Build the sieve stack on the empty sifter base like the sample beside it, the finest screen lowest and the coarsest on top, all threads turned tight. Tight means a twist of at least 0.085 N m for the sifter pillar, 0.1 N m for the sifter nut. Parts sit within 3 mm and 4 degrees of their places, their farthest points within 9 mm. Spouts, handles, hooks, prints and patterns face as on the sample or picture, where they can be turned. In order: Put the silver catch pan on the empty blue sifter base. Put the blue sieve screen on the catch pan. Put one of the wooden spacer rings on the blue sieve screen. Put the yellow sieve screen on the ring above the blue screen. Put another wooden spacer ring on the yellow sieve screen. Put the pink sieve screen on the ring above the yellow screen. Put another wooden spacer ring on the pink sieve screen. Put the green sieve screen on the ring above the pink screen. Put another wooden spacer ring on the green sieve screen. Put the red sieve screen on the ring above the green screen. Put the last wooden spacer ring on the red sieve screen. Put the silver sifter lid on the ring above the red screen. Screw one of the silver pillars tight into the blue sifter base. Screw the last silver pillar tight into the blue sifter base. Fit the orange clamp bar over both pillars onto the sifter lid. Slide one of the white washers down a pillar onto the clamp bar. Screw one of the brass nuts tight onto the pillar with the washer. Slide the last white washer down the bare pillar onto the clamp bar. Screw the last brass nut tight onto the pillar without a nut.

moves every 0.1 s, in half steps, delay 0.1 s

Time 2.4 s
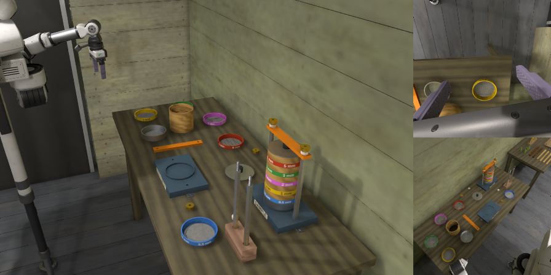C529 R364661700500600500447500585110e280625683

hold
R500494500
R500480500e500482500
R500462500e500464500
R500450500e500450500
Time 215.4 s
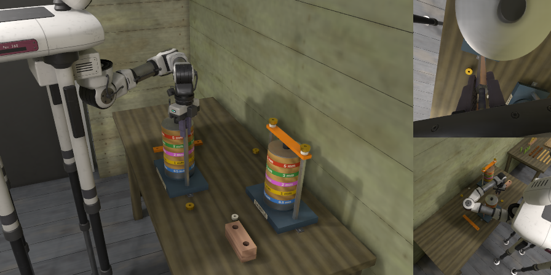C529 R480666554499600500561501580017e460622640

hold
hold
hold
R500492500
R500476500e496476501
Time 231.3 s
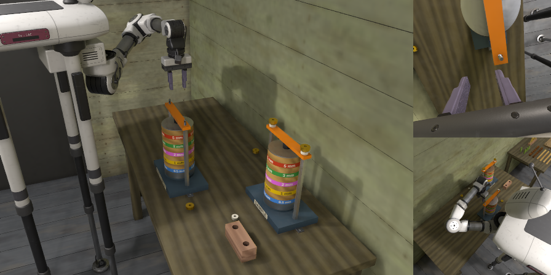C529 R472642607500600499409500459044e423596683

R593566486500478500500e568516476
R593570486500478498500e578550482
R593572485500478498500e578560482
R593574485500478498500
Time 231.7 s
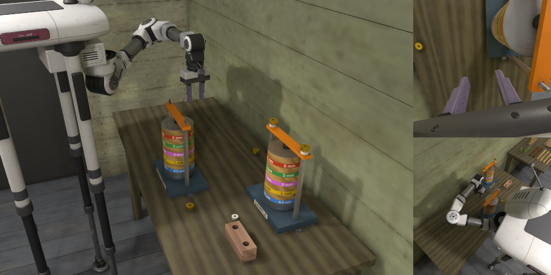C529 R490655605500600500416500446044e436600679

R593574485500478500500
R593572485500478498500
R593572485500478498500
R595574484500478498500
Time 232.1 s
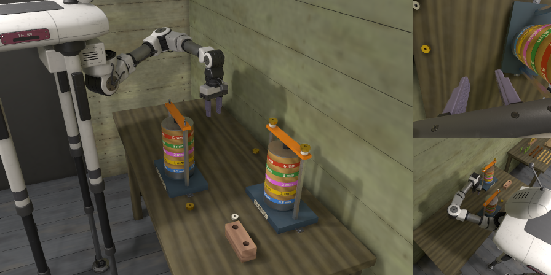C529 R509670602500600500425500434044e450608673

R593574485500478498500
R593574485500478498500
R593572485500478498500
R595574484498478499500
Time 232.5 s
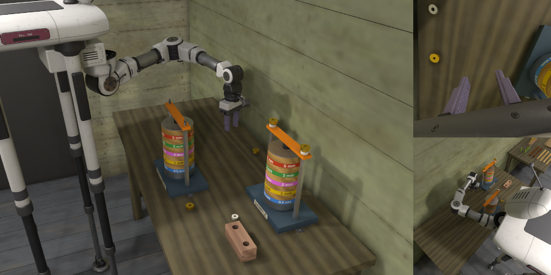C529 R527685599500600500436500423044e462616664

R595574484498478499500
R593574485500478498500
R593572485500478498500
R592574483500478498500
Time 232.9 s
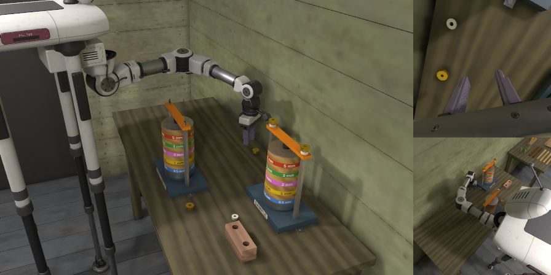C529 R546700597500600499448499415044e473626652

R593574485500478500500
R589572483500480500500
R579568486500482498500
R553560490500488498500
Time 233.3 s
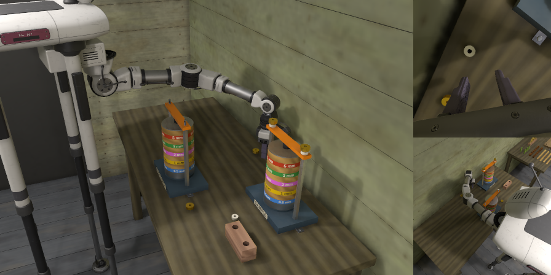C529 R563714594499600499461499408044e482637632

R528546496
R510526500500498498500
hold
hold
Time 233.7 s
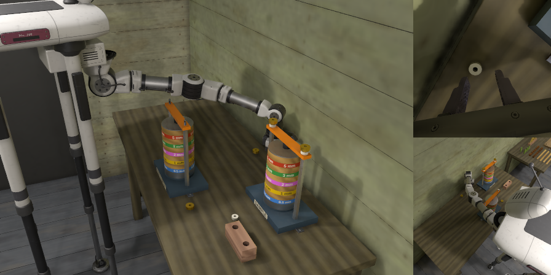C529 R569722593500600499465499407044e484644619

hold
R504504501503500493500
R507508503506500488500
R508510506507498484500
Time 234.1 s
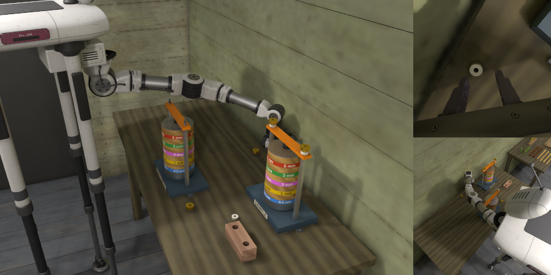C529 R569722593503600500464501407044e484644620

R507510504506498482500
R510514506508500482500
R509518504506500482500
R509524504505500486500
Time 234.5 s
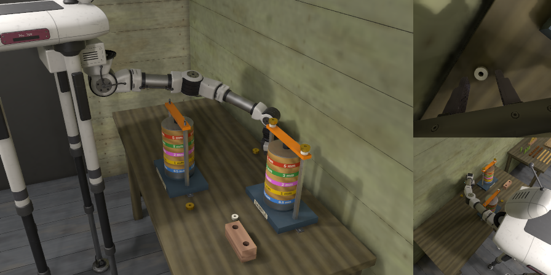C529 R571725594515599506465510407044e483643626

R507526504
R504518501
hold
R502508500500500498460
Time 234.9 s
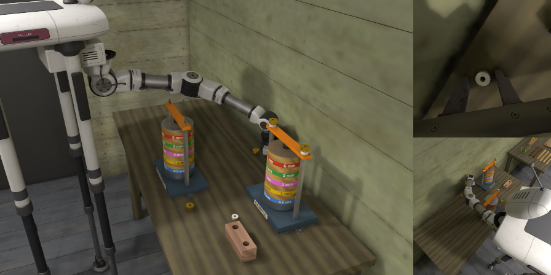C529 R572728595519598507466513407044e482644627

R502508501500500498460
R502508501502500500460
hold
R503506505502500500463
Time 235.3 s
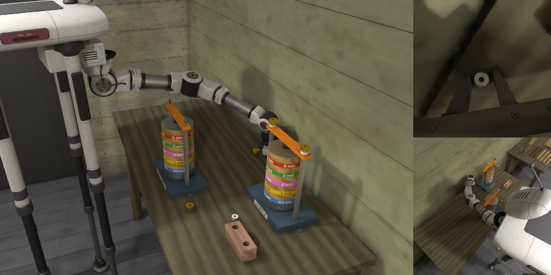C529 R572728594519598506466512407029e482644627

hold
hold
hold
R498496500
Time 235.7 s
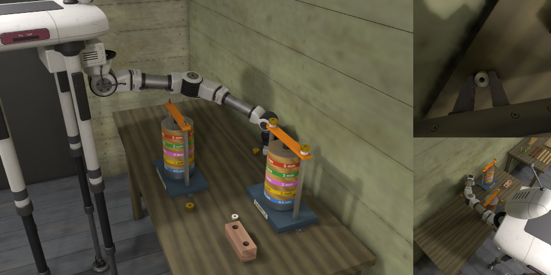C529 R572728595519598506466513407023e482644627

R498480500
R486454501500494500500
R464430502498486500500
R438420506498480500500
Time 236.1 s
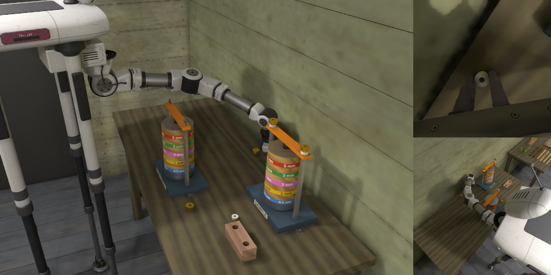C529 R570722595520598507468513406023e482641629

R417422507496474501500
R403428506494470501500
R399430507495468503500
R399430507495468503500
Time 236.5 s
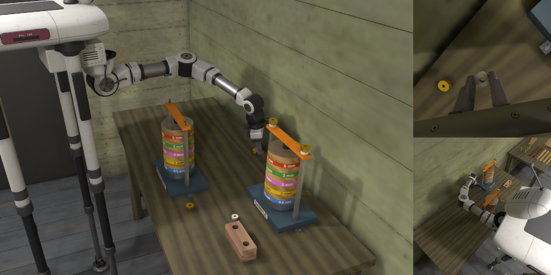C529 R554707596519598508486510402023e476629645

R401430507497468503500
R401430507496468501500
R401430507496468501500
R399428507494468501500
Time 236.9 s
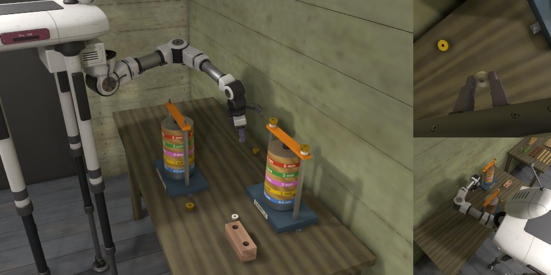C529 R534693597517598509508507401023e468617657

R400428505495468503500e452454540
R401430507497468503500e451454536
R400430505497468503500e448452533
R399430507496468501500e448470535
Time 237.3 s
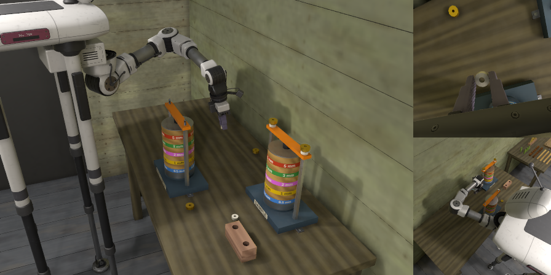C529 R514679598515598509529504405023e458607666

R399428507496466501500e451488536
R401430507496466501500e450482532
R401430507499468502500e457486526
R401428507499468502500e461494526
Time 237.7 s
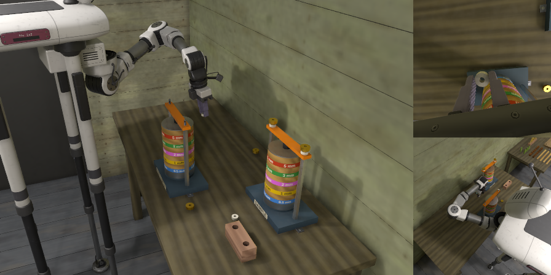C529 R494665599513599510550502414023e447602673

R401428507498468500500e458488522
R403430506496468501500e447468519
R403430506496468501500e441458512
R411444504498470500500e445464511
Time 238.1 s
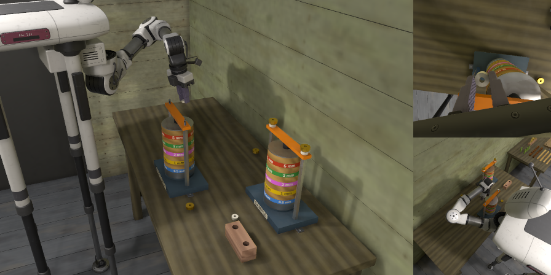C529 R475650600511599511568500427023e438598677

R427466505498476500500
R453490503499484502500
R480504501
R493514497
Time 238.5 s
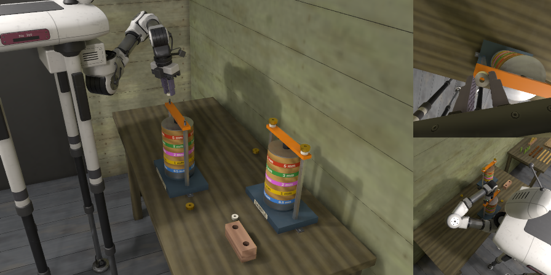C529 R462645601510599511578499438023e428593679

R500516498
R500512500
hold
hold
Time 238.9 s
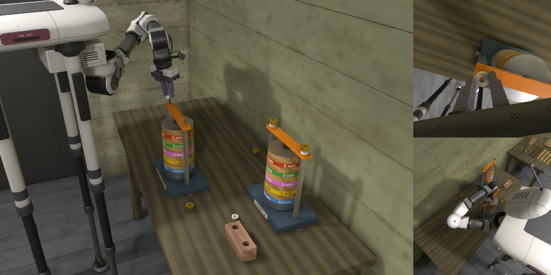C529 R462647601509599511578500438023e428593679

hold
R502498500505500503500
R501496498508500508500
R501494498511498512500e531484476
R500494498511498512500e536496479
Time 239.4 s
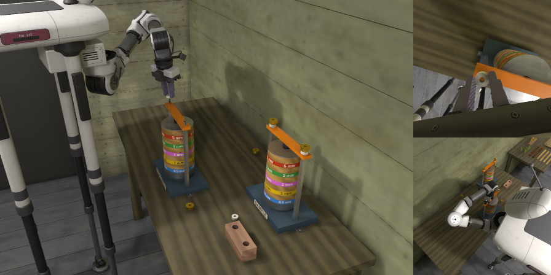C529 R462647600506599515578505438023e430592678

R500500500508500506500e532510488
R500506500505500503500e526518496
R500506500
hold
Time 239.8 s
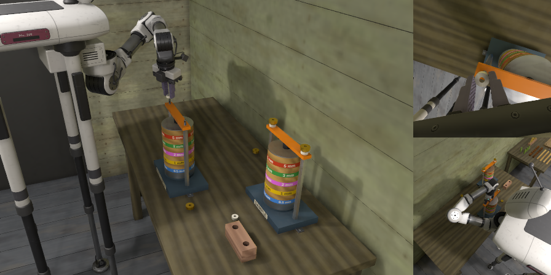C529 R462647600501598519578511439023e436593675

hold
R500502500
R500504502
R500508500
R500512500
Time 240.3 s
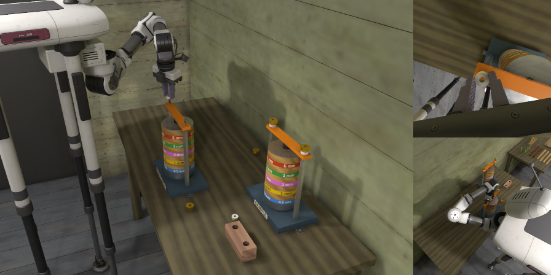C529 R462648600501598520578511439023e437593675

R500514500
R500514500
hold
hold
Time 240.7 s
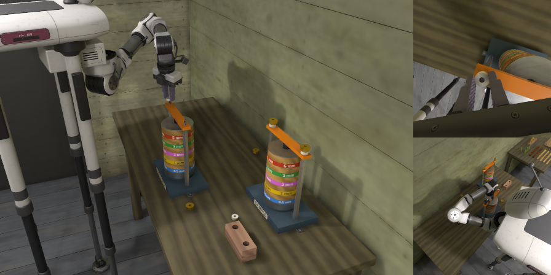C529 R462650600501598520578512439023e437594675

hold
R500510500
R500518500
R500522500
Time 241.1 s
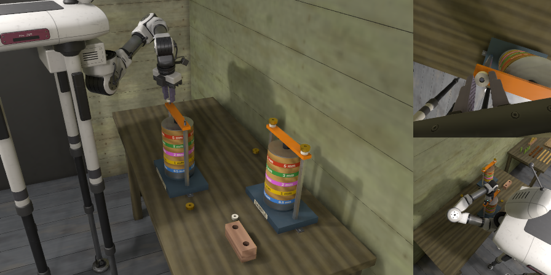C529 R462652600501598520578511439023e437594675

R500516500500500500515
R500510500
hold
hold
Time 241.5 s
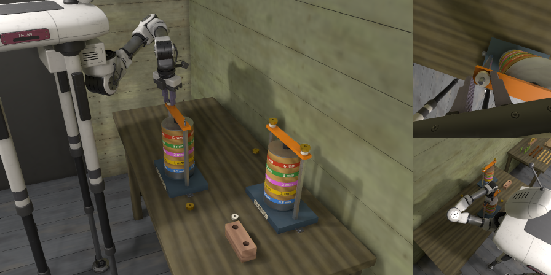C529 R462654601501598520578512439034e438595676

R504502499
R502488500
R504472499
R511456504498504500500e498500499
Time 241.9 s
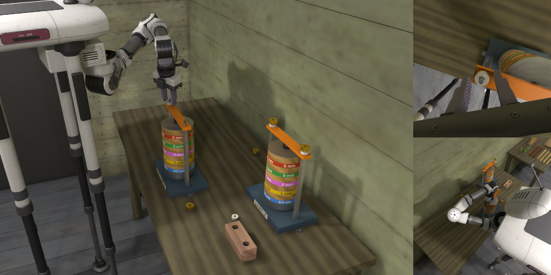C529 R462653600501598520578511439038e438595676

R524458507499512502510e502506501
R553496514497522505500e514530507
R577538521496530507500e525554511
R588566525496536507500
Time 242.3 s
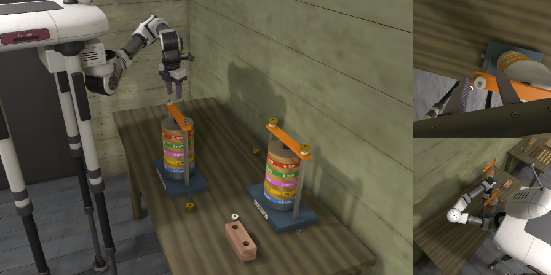C529 R469649602501598518571512431048e438596676

R590572524495538505500e520548506
R591572522495538505500e513528503
R592570524495538503500
R592570524495538503500
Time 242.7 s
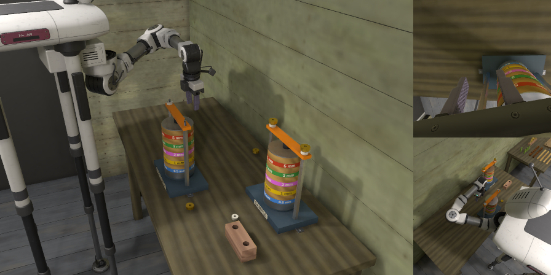C529 R487663607500599514551512415048e443606678

R592572526495538503500
R592572524495538503500
R592572524495538503500
R592572524494538501500
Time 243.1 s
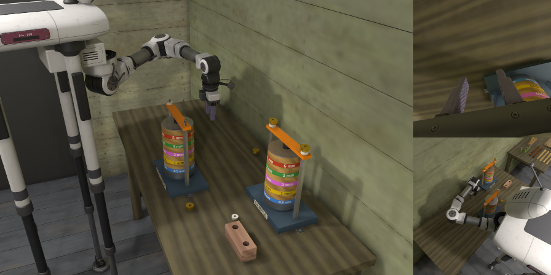C529 R505677613500599510526510404048e448616677

R592572524494538501500
R592572524494538501500
R592572524496538501500
R594572523496538499500
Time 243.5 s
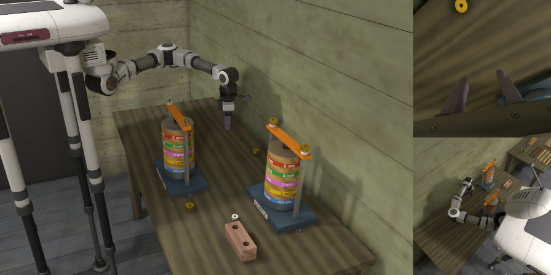C529 R523691618499600506501506400048e454626673

R594572523494538499500
R592570524494538499500
R592570524494536499500
R587570523496534499500
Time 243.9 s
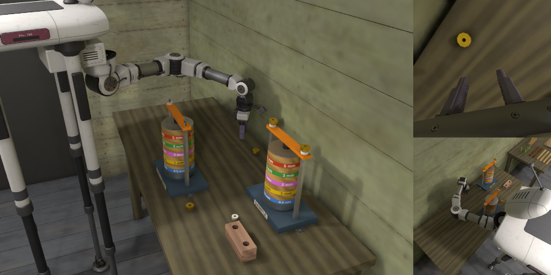C529 R541705623500600502475502403048e462635666

R576568519496532499500
R552556512497522497500
R528542508499512496500
R511524504
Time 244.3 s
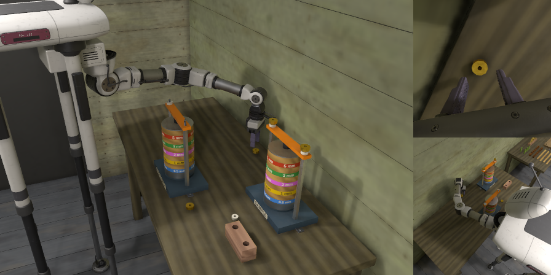C529 R554718626500600499457499409048e470643655

hold
R501502498
hold
hold
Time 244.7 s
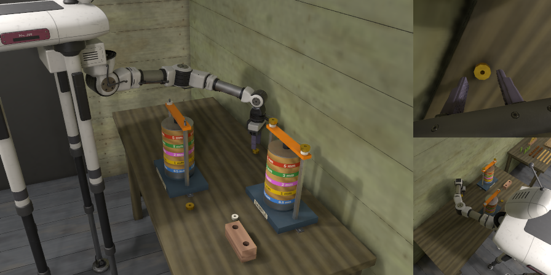C529 R555720627501600500456500410048e470644654

hold
R500510500
R500520500
R500530498
R502530500
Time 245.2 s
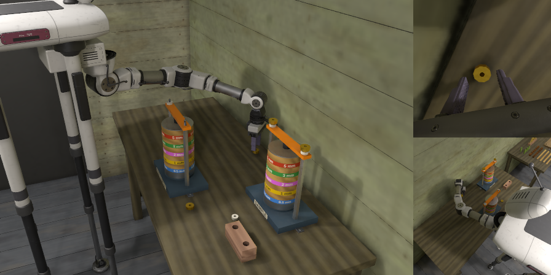C529 R555723626501600500456500410048e470645654

R502528500
R500524500
R500516500
R500506500
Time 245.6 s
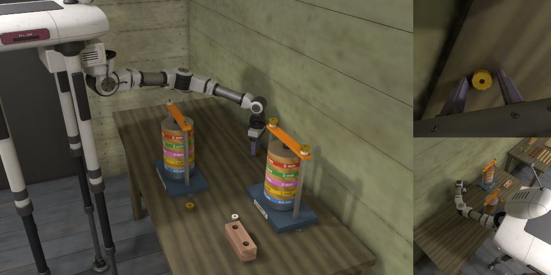C529 R555728626501600500456500410048e471648652

hold
R500498500500500500460
R500500500500500500460
R500500500500500500460
hold
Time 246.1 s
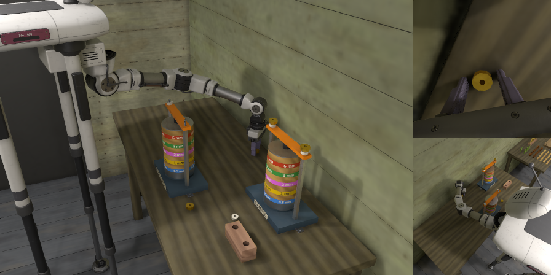C529 R555728626501600500456500410043e471648652

R500500500500500500464
hold
R500496500
R500484500
R496464499500498500500
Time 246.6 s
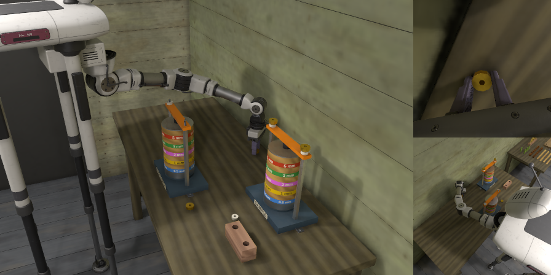C529 R555728626501600500456500410029e471648652

R478442495500490500500
R459426491498480500500
R439420485499470502500
R424424481500464502500
